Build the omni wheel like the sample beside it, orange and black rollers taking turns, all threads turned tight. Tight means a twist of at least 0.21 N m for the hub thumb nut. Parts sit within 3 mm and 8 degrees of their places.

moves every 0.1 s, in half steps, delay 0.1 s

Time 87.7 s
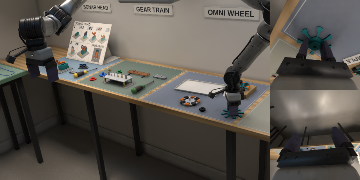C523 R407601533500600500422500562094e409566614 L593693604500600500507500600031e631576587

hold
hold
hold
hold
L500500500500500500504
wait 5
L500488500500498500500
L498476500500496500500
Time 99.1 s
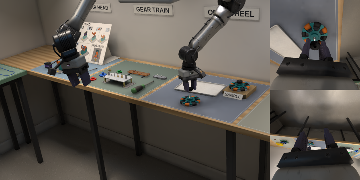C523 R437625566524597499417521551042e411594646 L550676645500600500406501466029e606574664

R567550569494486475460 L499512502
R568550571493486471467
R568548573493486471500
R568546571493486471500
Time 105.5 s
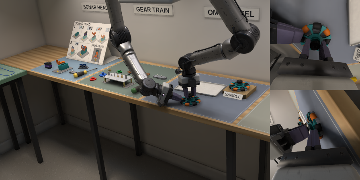C523 R539688645590543495457590503000e467613701 L550685645500600500599500517029e604602596

L498500500500604500500
L498500500500604500500
L498500500500600502500
L498500500500584502500e453510463
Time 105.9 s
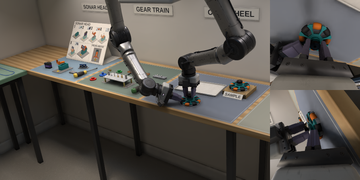C523 R539688645590543495457590503000e467613701 L550685645500600500577500436029e593606583

L498500500500562500500
L498500500500536500500
hold
hold
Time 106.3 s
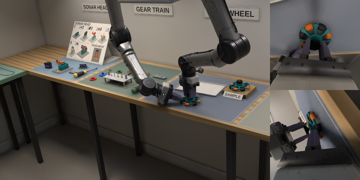C523 R539688645590543495457590503000e467613701 L550685645500600500554500416029e587607580

L500500500500498500510
L500500500500498500508
hold
hold
L500500500500496500500
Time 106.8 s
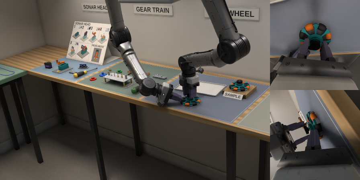C523 R539688645590543495457590503000e467613701 L550685645500600500555500417037e588607580

L500500500500478500500
L500500500500452500500
L500500500500426500500
L500500500500406500500
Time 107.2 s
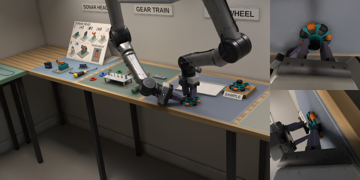C523 R539688645590543495457590503000e467613701 L550685645500600500573500432037e593606584

L500500500500398500500
L500500500498398500500
L500500500498398500500
L500500500500396500500
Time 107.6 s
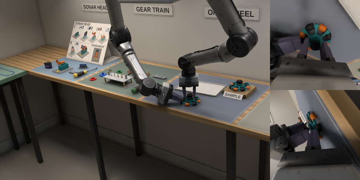C523 R539688645590543495457590503000e467613701 L550685645500600500600500490037e600604591

L500500498500396500500
L500500500500398500500e529484548
L500500500500398500500
L500500498498398500500
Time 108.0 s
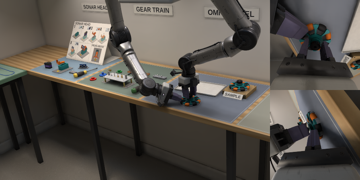C523 R539688645590543495457590503000e467613701 L550685645500600500578499562037e608600602

L500500500498396500500
L500500502500396500500
L500500500500398502500
L500498500498398500500e511476567
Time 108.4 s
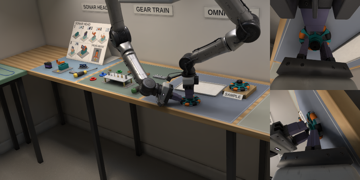C523 R539688645590543495457590503000e467613701 L550685645500600500504500600037e613595619

L500498500500398500500
L498500500500396500500
L500500500500396500500
L500500500500398500500
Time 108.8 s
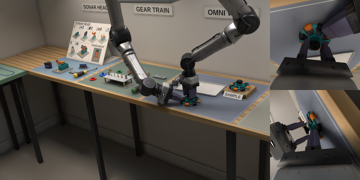C523 R539688645590543495457590503000e467613701 L550685645500600500441500581037e614590631

L500500498498398500500e482470583
L500500500498398500500
L500500500500396500500
L500500500500400500500e457470581
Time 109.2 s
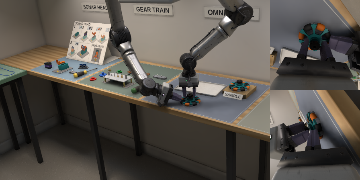C523 R539688645590543495457590503000e467613701 L550685645500600500402500518037e610584649

L500500500500416500500
L500500500500438500500
L500500498500466500500
hold
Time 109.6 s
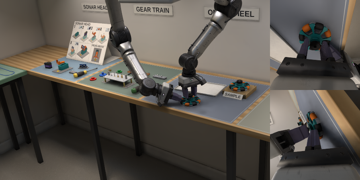C523 R539688645590543495457590503000e467613701 L550685645500600500409500458037e602579663

hold
L498498500498502500485
hold
L500500500500500500500
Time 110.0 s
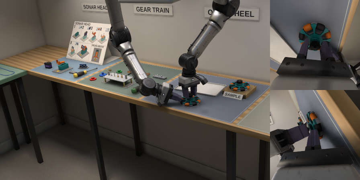C523 R539688645590543495457590503000e467613701 L550685645500600500412500453037e601578665

hold
hold
hold
L500502498500502500500
L500502498500516500504
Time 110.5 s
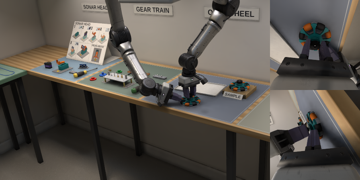C523 R539688645590543494457590503000e467613701 L550685645500600500412500453029e601578665

L500502498500534500500
L500502498500556500500e533522450
L500502498500576500500
L500502498500594500500
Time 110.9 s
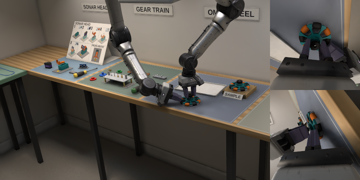C523 R539688645590543494457590503000e467613701 L550685645500600500402500481029e605580659

L498502499500604500500e537536410
L498502499500608500500
L498502499498608500500
L498502499498610500500
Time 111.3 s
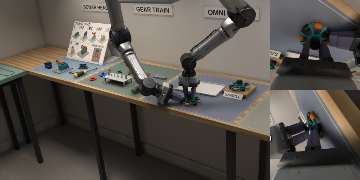C523 R539688645590543494457590503000e467613701 L550685645500600500415500553029e613587642

L498502499500610500500
L498502499500610500500e495532410
L498502500500608500500
L498502500500610500500
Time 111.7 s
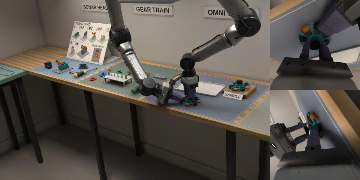C523 R539688645590543494457590503000e467613701 L550685645500600500478500598029e614593624

L498502500500610500500
L496502501500610502500
L496502501500608502500
L496502501500608500500
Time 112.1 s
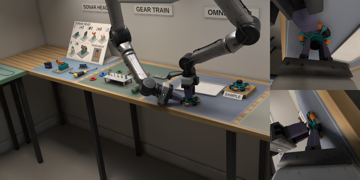C523 R539688645590543494457590503000e467613701 L550685645500600500554500584029e611598609

L498502500500610500500e463522437
L498502500500610502500
L499502502500608502500
L499502502500608500500
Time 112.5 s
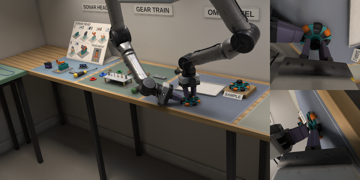C523 R539688645590543495457590503000e467613701 L550685645500600500598500520029e604602596

L499502502500608500500
L499502502500608500500
L499502502500606500500
L499502502500590500500e450512459
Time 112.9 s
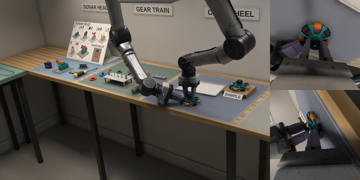C523 R539688645590543495457590503000e467613701 L550685645500600500578500438029e592606584

L500500502500568500500
L500500502500538500500
hold
hold
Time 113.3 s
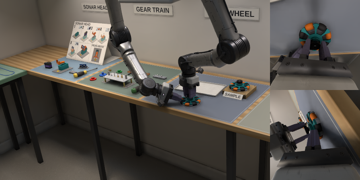C523 R539688645590543495457590503000e467613701 L550685645500600500555500417029e587607580

L500500500500500500510
L500500500500500500508
hold
hold
hold
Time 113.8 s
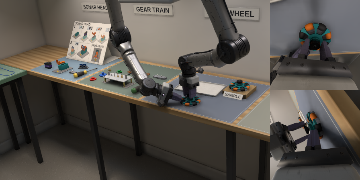C523 R539688645590543495457590503000e467613701 L550685645500600500555500417038e587607580

hold
L500502500500496500500
L500502500500478500500
L500500500500454500500
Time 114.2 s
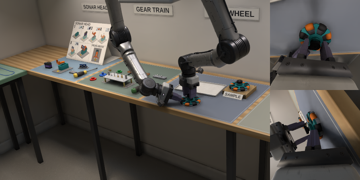C523 R539688645590543495457590503000e467613701 L550685645500600500558500418037e587607580

L500500500500426500500
L500500500500406500500
L500500500500398500500
L500500500500398502500
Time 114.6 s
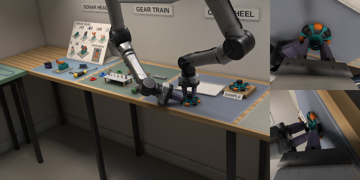C523 R539688645590543495457590503000e467613701 L550685645500600500593500463037e595606586

L502500500500398502500
L502500500500396500500
L500500500500396500500e533486549
L498500500500398500500
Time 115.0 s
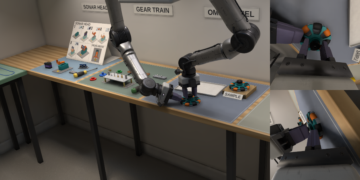C523 R539688645590543495457590503000e467613701 L550685645500600500589500546037e606601599

L500500498500398500500
L500498500500396500500
L500498500498396500500
L498500500498398500500
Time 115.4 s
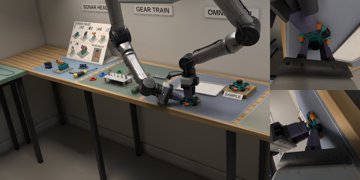C523 R539688645590543495457590503000e467613701 L550685645500600500532500595037e612597612

L500500500500398500500e515478564
L500500500500398500500
L500500500500396500500
L500500502500396500500
